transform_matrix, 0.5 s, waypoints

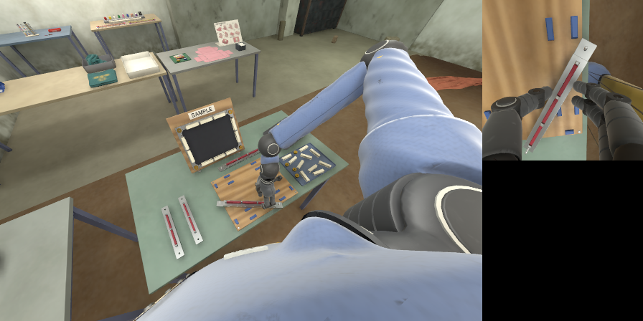R 402 -278 81, -5 2 -100, -100 0 5, 36, tips 0 -30 177, 15 28 178, -15 28 178. Base. Camera 124 -38 875, 56 -23 -80, -39 -92 0
matrix: 0.000 -0.998 -0.055 0.402 -1.000 -0.001 0.024 -0.278 -0.024 0.055 -0.998 0.081; gripper: 0.036; thumb: 0.000 -0.030 0.177; index: 0.015 0.028 0.178; middle: -0.015 0.028 0.178
base: 0.000 0.000 0.000

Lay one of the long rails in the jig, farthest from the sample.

matrix: -0.430 -0.860 -0.276 0.436 -0.903 0.405 0.145 -0.219 -0.013 0.312 -0.950 0.081; gripper: 0.045; thumb: 0.000 -0.033 0.177; index: 0.015 0.033 0.178; middle: -0.015 0.033 0.179
